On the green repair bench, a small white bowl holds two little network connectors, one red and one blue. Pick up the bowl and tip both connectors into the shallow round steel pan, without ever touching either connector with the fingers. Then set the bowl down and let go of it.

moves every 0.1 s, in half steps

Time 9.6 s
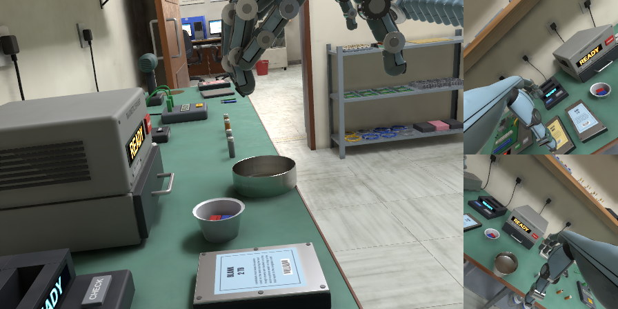C518 R537506450500600500400500495108t516523626i525655627m507655627r489656622l472656603e599498514 L517511343500600500600500505108t516477626i525345627m506345627r489344622l472344603e589505290

Lt500499500i500501500m500501500r500501500l500501501
L493506511503502500500t500498500r500503500
L481516530507504499500t500495501i500504501m500502500
R500500500 L468530548512506498500t500498501i500502501
L460542561516506500500t500494501i500505501m500503500
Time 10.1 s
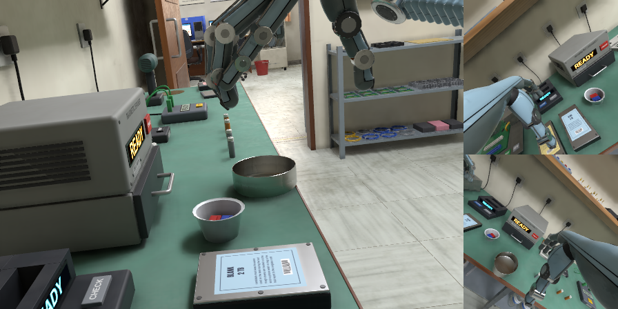C518 R537507450500600500400500495108t516523626i525655627m507655627r489656622l472656603e599498514 L511516351501600507600499501108t516474627i525348628m506347627r489347622l472345604e585508293

L456550566516508500500t500499500i500501500m500501500
L457554563516508500500t500497500i500502500m500501500
L457558563517508501500t500503499i500498499
L458562562514506501500
L461564559514506501500
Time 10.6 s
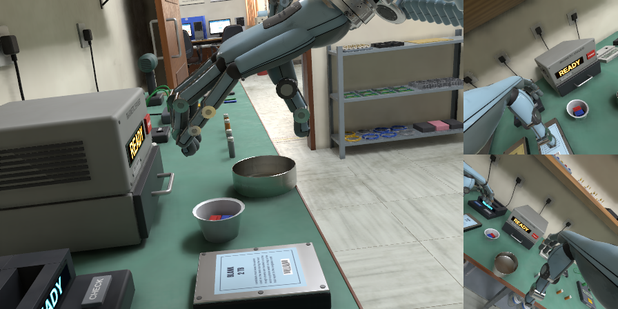C518 R537506450500600500400500496108t516523626i525655627m507655627r489656622l472656603e599498514 L499531369503598520600498494108t516473627i525348628m506348627r489347622l472345604e578520302

L463566558516506500500
L463568555514506501500
L464570554514506501500
L468566548513506502500
L474556538510504502500
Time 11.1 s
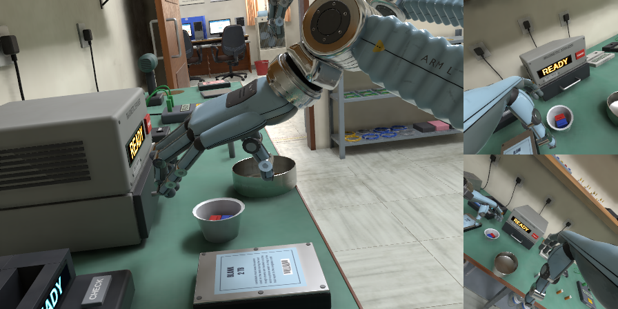C518 R537507450500600500400500495108t516523626i525655627m507655627r489656622l472656603e599498514 L489550383505595531599499488108t516474627i525348627m506348627r489347622l472345604e574532312

L484536524507502502500
L495514510
hold
hold
hold
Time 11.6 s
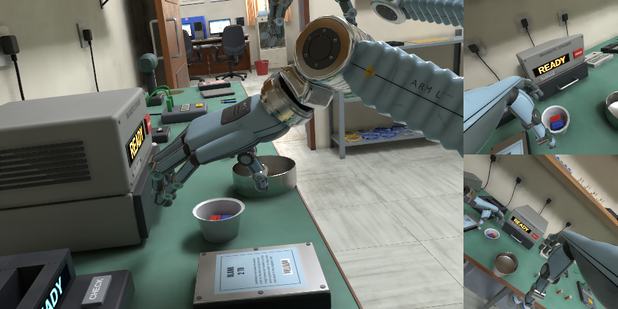C518 R537506450500600500400500495108t516523626i525655627m507655627r489656622l472656603e599498514 L488553386504594534599500487108t516474627i525348627m506348627r489347622l472345604e574536314

hold
L504514505
L506530510l500501501
L506542516
L504548517t500498500r500503500l500502502e505520506
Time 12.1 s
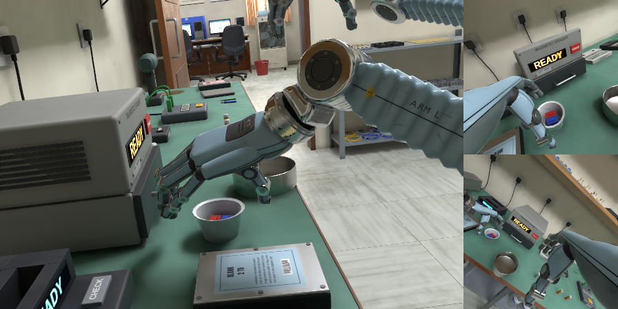C518 R537507450500600500400500495108t516523626i525655627m507655627r489656622l472656603e599498514 L489560388504594534599500487108t516474627i525348627m506348627r489347622l472346605e575539315

L503546516i500502500m500501500
L502536512t500496500i500505500m500505500r500504500l500502501
L502526509t500499500i500502500m500501500l500502501
L504520507t500498500i500502500m500503500r500502500l500501500
L502510506t500498500i500501500m500501500
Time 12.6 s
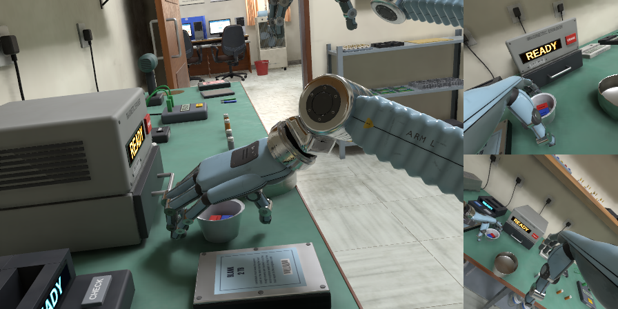C518 R537506450500600500400500495108t516523626i525655627m507655627r489656622l472656603e599498514 L489568391504594534599500487103t516471626i525352627m506351627r489352622l472349607e576543317

Lt499500500i501500500m500501500
Lt500498500i500502500m500501500
Lt500500501i500505500m500505500r500505500l500505500
Lt500498502
Lt500495500i500505500m500505500r500505500l500504499
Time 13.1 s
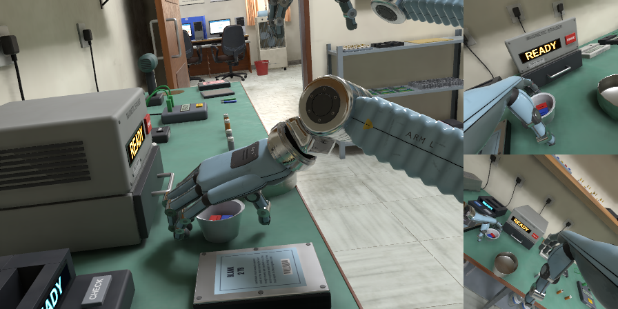C518 R537507450500600500400500495108t516523626i525655627m507655627r489656622l472656603e599498514 L489568391504594534599500487097t516469628i525357627m506356627r489356622l472354607e576543317

Li500505500m500505500r500505500l500504499
Lt500496499i500505500m500505500r500505500l500505500
Li500505500m500505500r500505500l500505500
Lt500496499i500505500m500505500r500505500l500505500
Li500505500m500505500r500505500l500505500
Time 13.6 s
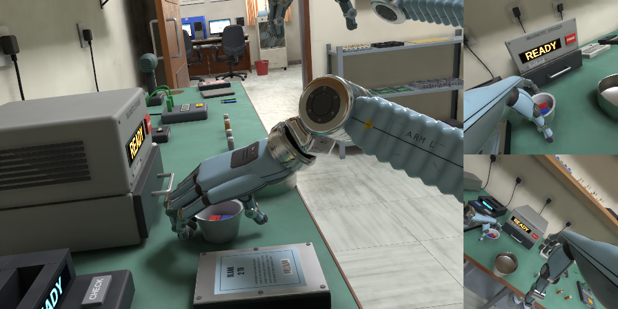C518 R537507450500600500400500495108t516523626i525655627m507655627r489656622l472656603e599498514 L489568391504594534599500487084t516464627i525364627m506364627r489364622l472362606e576543317

Lt500497500i500505500m500505500r500505500l500505500
Lt500496500i500505500m500505500r500505500l500505500
Lt500501499i500501500m500505500r500505500l500504500
Lt500501500m500505500r500505500l500504500
Lt500499500i500502500m500501500
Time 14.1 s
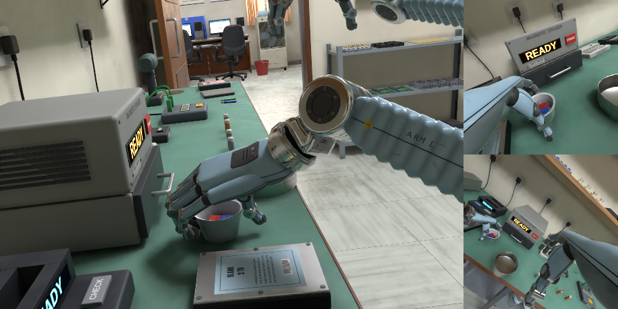C518 R537507450500600500400500495108t516523626i525655627m507655627r489656622l472656603e599498514 L489568391504594534599500487079t516463627i525367627m506369627r489371622l473369606e576543317

Lt500496501i500504501
Lt500495501m500499500
Lm500501500
hold
hold
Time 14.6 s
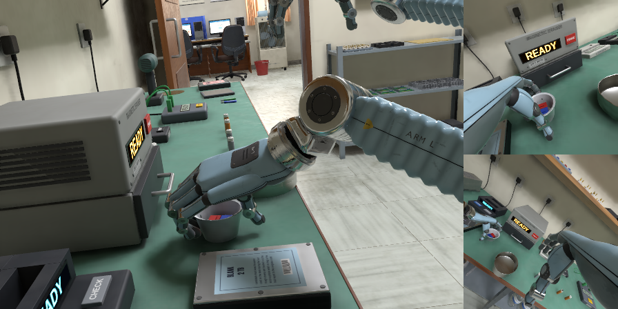C518 R537507450500600500400500495108t516523626i525655627m507655627r489656622l472656603e599498514 L489568391504594534599500487077t516461628i525367628m506368627r489372622l472370606e576543317

L501482502
L502462506499502498500
L506446519490510501500
L510442531480518504500
L513450537477522507500
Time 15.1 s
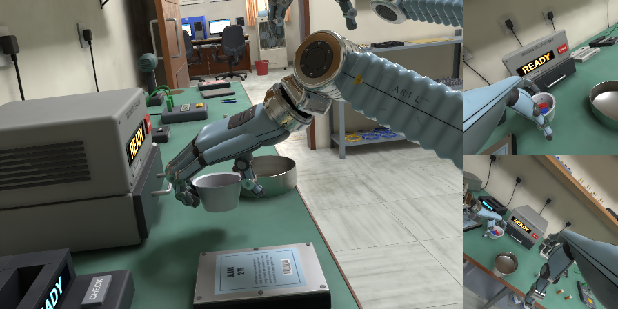C518 R537507450500600500400500495108t516523626i525655627m507655627r489656622l472656603e599498514 L490557396505597524598500478077t516461628i525367628m506368627r489372622l472370606e572537319

L511464538475524508500
L511474538475524508500
L511478538474524509500
L512484539475524511500
L512488539476524512500
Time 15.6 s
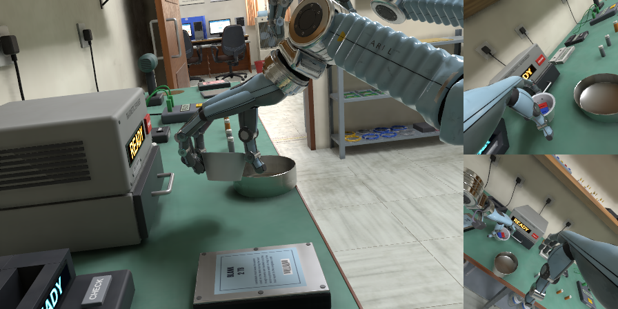C518 R537507450500600500400500496108t516523626i525655627m507655627r489656622l472656603e599498514 L493551405499600499590500457077t516461628i525367628m506368627r489372622l472370606e566527326

L511490538478524514500
L512492539478524514500
L512494539479524515500
L512496539480524517500
L514498541480524517500
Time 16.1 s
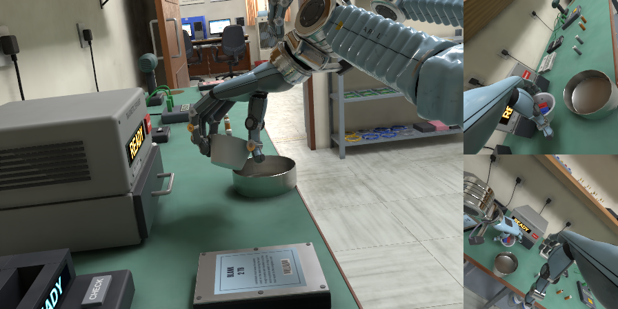C518 R537507450500600500400500495108t516523626i525655627m507655627r489656622l472656603e599498514 L495550415483596479578500437077t516461628i525367628m506368627r489372622l472370606e563523333

L512498539480522517500e493482522
L511500535485520516500
L510500528488518513500
L506502513494510508500
hold
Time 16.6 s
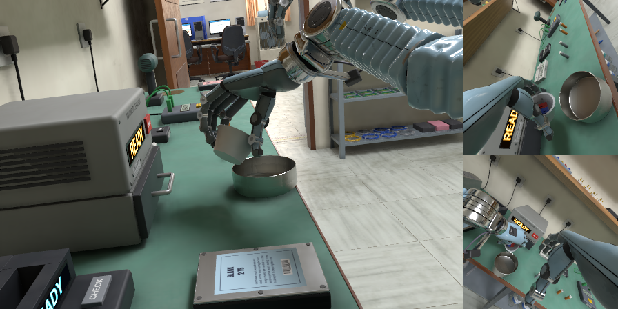C518 R537507450500600500400500495108t516523626i525655627m507655627r489656622l472656603e599498514 L496550422469591471568500426077t516461628i525367628m506368627r489372622l472370606e562520337

hold
L500498500
L501498502498500501500
L504500502492500506500
L507502505486500514500
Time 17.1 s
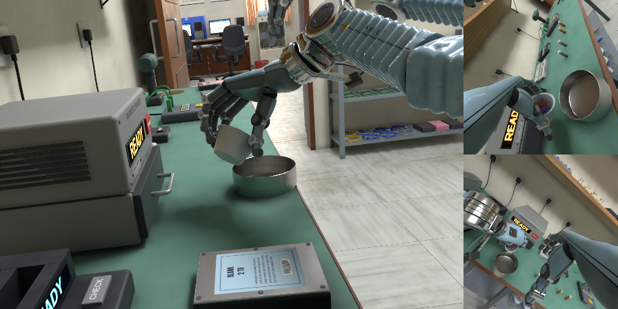C518 R537507450500600500400500495108t516523626i525655627m507655627r489656622l472656603e599498514 L497550422466588468568500426077t516461628i525367628m506368627r489372622l472370606e561520338

L509504508481500521500
L512506508478500524500
L512506508478500527500
L513506510476500528500
L515508511475500526500
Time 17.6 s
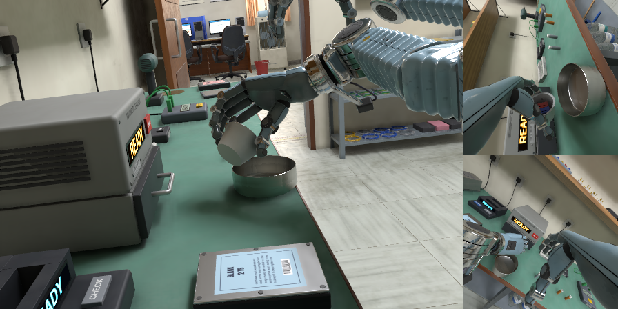C518 R537507450500600500400500495108t516523626i525655627m507655627r489656622l472656603e599498514 L499551424447569451568500426077t516461628i525367628m506368627r489372622l472370606e561520343

L512508511475500526500
L512508511475500526500
L513510510475500526500
L513510510475500526500e500498531
L512508511478500527500e502498533
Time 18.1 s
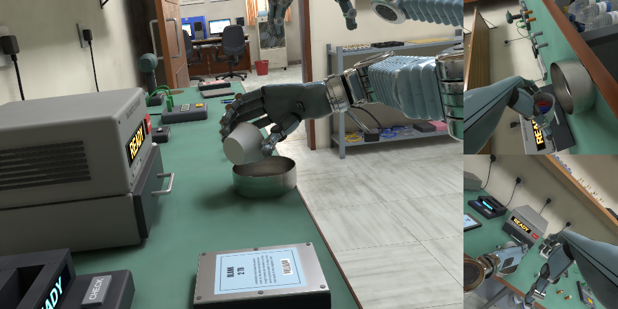C518 R537506450500600500400500496108t516523626i525655627m507655627r489656622l472656603e599498514 L501552427433540438568500426077t516461628i525367628m506368627r489372622l472370606e560521352

L512508511478500527500
L513512510475500526500
L513510510475500526500
L513506510477500525500
L512504508480500522500
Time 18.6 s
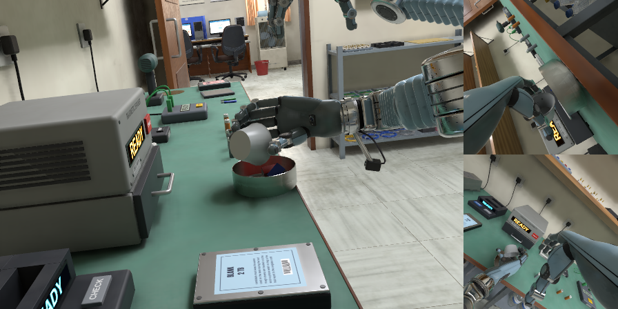C518 R537507450500600500400500495108t516523626i525655627m507655627r489656622l472656603e599498514 L504553429427508433568500426077t516461628i525367628m506368627r489372622l472370606e562523361

L509504508483500517500
L507502505491500508500
hold
L500500500500500500500
L499500498
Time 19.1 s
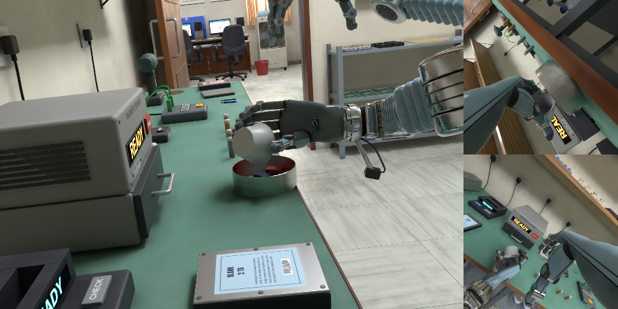C518 R537507450500600500400500495108t516523626i525655627m507655627r489656622l472656603e599498514 L505553430426500432568500426077t516461628i525367628m506368627r489372622l472370606e562524364

hold
L502498499502500499500
L502494499509498495500
L500490497518496490500
L498488494525494486500
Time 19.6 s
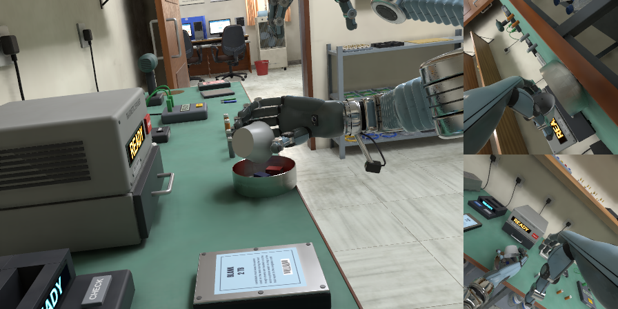C518 R537507450500600500400500495108t516523626i525655627m507655627r489656622l472656603e599498514 L505552430428510431569503428077t516461628i525367628m506368627r489372622l472370606e562524363

L495488491530492485500e497500490
L494488487531490484500
L493488485531490484500
L493490482531492484500
L492490481531492484500
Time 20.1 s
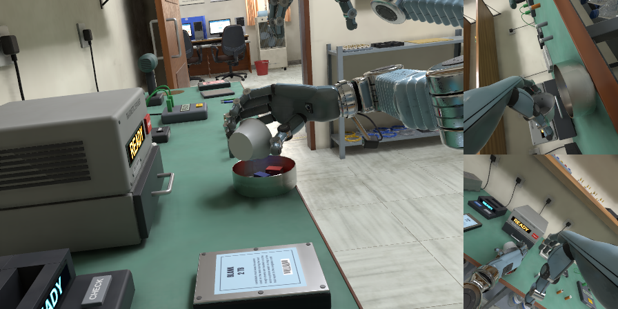C518 R537506450500600500400500495108t516523626i525655627m507655627r489656622l472656603e599498514 L504551426438541433576512437077t516461628i525367628m506368627r489372622l472370606e562525358

L489492475531492484500
L489492475531492484500
L487494472531490484500
L485496470531490484500e501506467
L487498469531492484500
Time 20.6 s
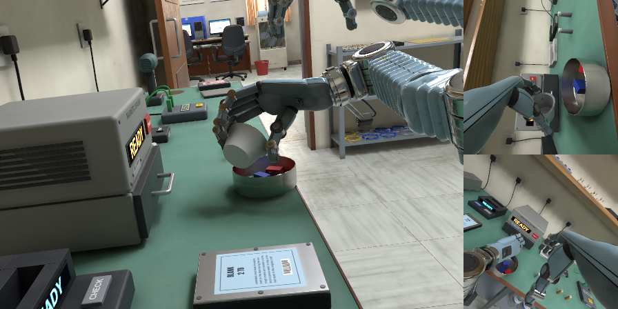C518 R537507450500600500400500495108t516523626i525655627m507655627r489656622l472656603e599498514 L501551419451568445584518448077t516461628i525367628m506368627r489372622l472370606e562528350

L486496468531492484500
L484498466531492484500
L484500466531492484500
L485504463530492483500
L483504462530492483500
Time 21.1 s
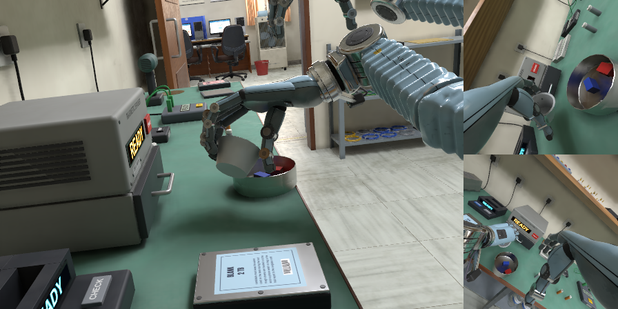C518 R537507450500600500400500495108t516523626i525655627m507655627r489656622l472656603e599498514 L497552410468588466590517460077t516461628i525367628m506368627r489372622l472370606e564532339

L483504462531490484500
L485506463531490484500
L483508465531492484500
L482508463531492484500e514512464
L485510463531490484500
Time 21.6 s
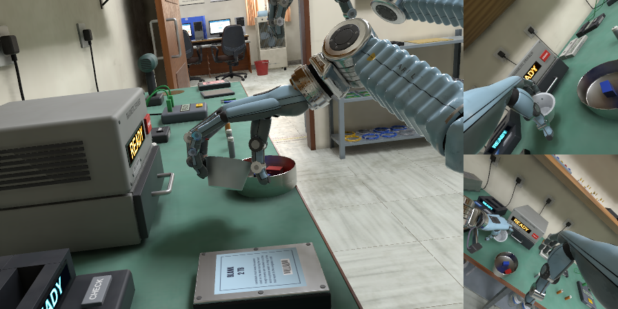C518 R537506450500600500400500495108t516523626i525655627m507655627r489656622l472656603e599498514 L493555401484598492595513473077t516461628i525367628m506368627r489372622l472370606e568537330

L485512463531490484500
L486516468531492484500
L486518468531492484500
L485522470531492484500
L488526473530492485500
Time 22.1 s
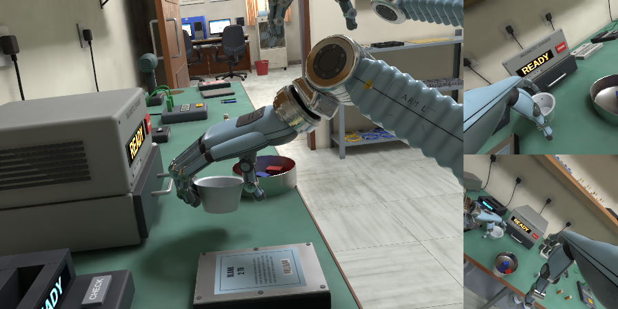C518 R537506450500600500400500495108t516523626i525655627m507655627r489656622l472656603e599498514 L490560394499598522598505483077t516461628i525367628m506368627r489372622l472370606e573542323

L491534477525492486500
L492536481521492490500
L495532488512496495500
L499526496
L500512497500500500500
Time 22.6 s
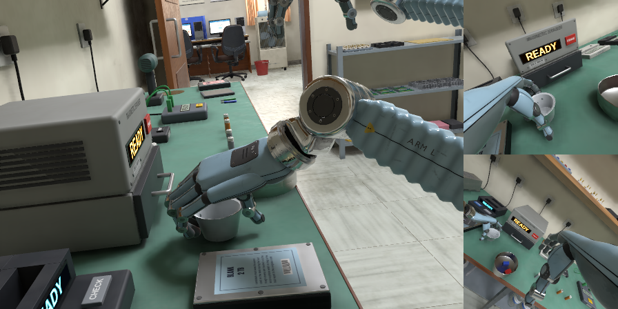C518 R537506450500600500400500495108t516523626i525655627m507655627r489656622l472656603e599498514 L489568391504594534599500487077t516461628i525367628m506368627r489372622l472370606e578548321

L502504499
hold
hold
Lt501499500i499502500m500501500
Lt500499500i500500501m500500501
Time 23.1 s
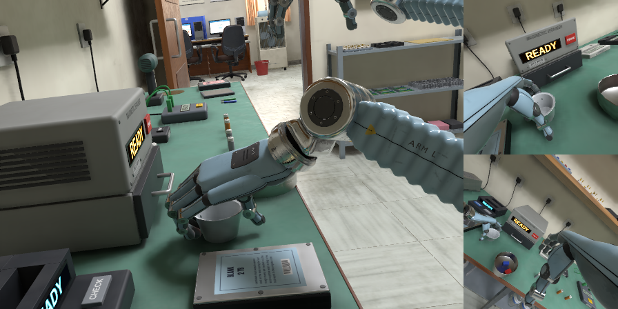C518 R537507450500600500400500495108t516523626i525655627m507655627r489656622l472656603e599498514 L489568391504594534599501487077t516461627i525367628m506368627r489372622l472370606e578548321

Lt500502500i500498500m500498500r500498500l500498500
L500500500t500504500i500496500m500496500r500495500l500495500
Lt500507501i500486499m500485499r500483500l500485500
Lt500513498i500485499m500485500r500481500l500480499
Lt500505499i500490500m500489500r500485500
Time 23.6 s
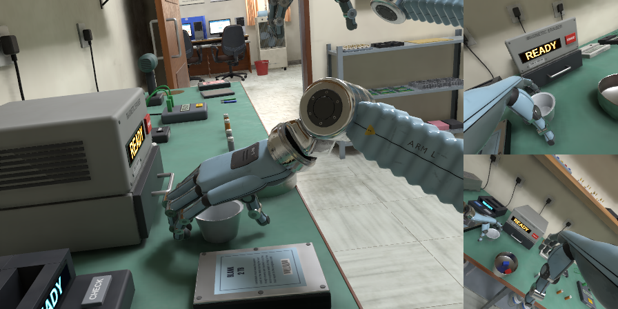C518 R537507450500600500400500495108t516523626i525655627m507655627r489656622l472656603e599498514 L489568391504594534599500487102t516470627i525352627m506353627r489355623l472350606e578548321

Lt500504498l501497501
Ll500500501
hold
L500488497t500503499i500496500m500496500r500496500l500499500
L499470490l500498498
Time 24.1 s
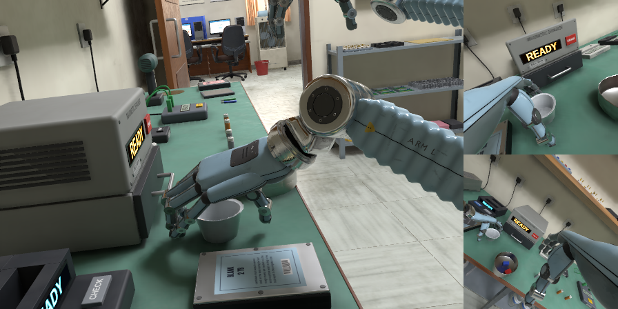C518 R537507450500600500400500495108t516523626i525655627m507655627r489656622l472656603e599498514 L489567391504594534599500487107t516472627i525349628m506350628r489349623l472348606e578548321

L499446483
L498422479
L497406481e478444487
L497402484l500500501
L499408490
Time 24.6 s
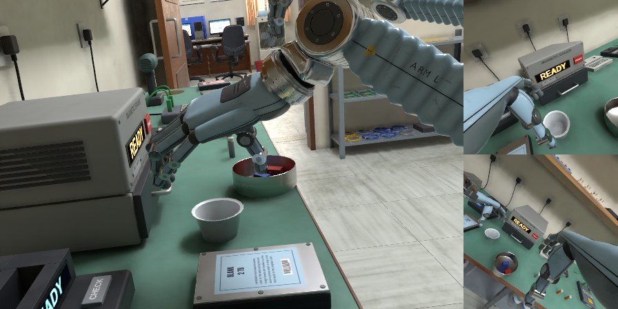C518 R537506450500600500400500495108t516523626i525655627m507655627r489656622l472656603e599498514 L488544386504594534599501487108t516474626i525347628m506348627r489347623l472346604e573536317

L500422494l501500500
L500448497
L500476497l500499499
hold
L500500500
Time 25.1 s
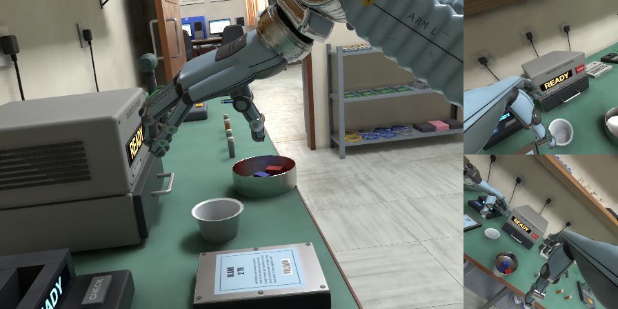C518 R537507450500600500400500495108t516523626i525655627m507655627r489656622l472656603e599498514 L488535385504594534599500487108t516474626i525347628m506348627r489347623l473348606e571530318

Ll499498498
hold
hold
hold
hold
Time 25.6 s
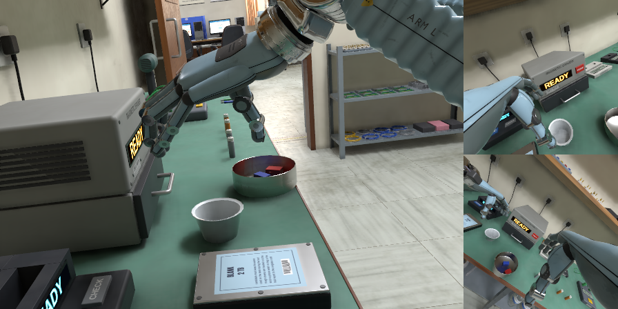C518 R537506450500600500400500495108t516523626i525655627m507655627r489656622l472656603e599498514 L488535385504594534599500487108t516474626i525347628m506348627r489347623l473350607e571530318

hold
hold
hold
hold
hold
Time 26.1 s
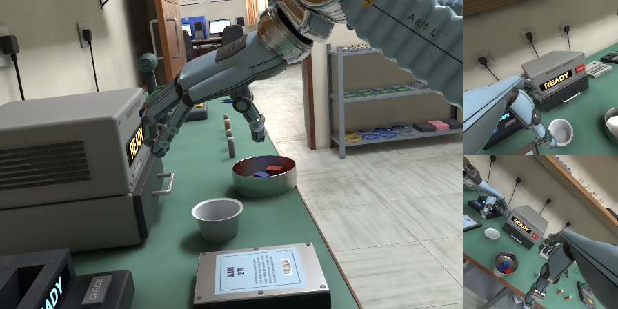C518 R537507450500600500400500495108t516523626i525655627m507655627r489656622l472656603e599498514 L488535385504594534599500487108t516474626i525347628m506348627r489347623l473350607e571530318

hold
hold
hold
hold
hold
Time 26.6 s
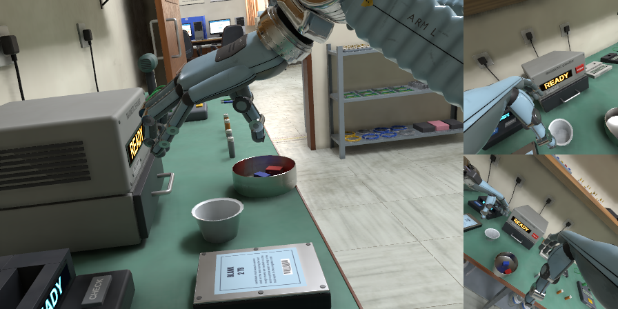C518 R537507450500600500400500495108t516523626i525655627m507655627r489656622l472656603e599498514 L488535385504594534599500487108t516474626i525347628m506348627r489347623l473350607e571530318

done
